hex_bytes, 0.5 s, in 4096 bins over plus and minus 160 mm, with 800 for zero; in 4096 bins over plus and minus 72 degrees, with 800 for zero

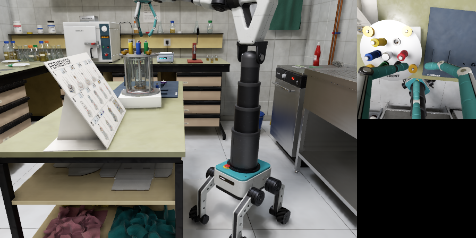R -171 0 1390, 0 100 -1, 43 0 90, 40, tips 0 -26 200, 23 13 200, -23 13 200. Base. Camera 1157, 0 30 95, 100 0 0

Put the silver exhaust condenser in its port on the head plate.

C36CFEA258037FF7F2C60800800800800800800800800800800800800
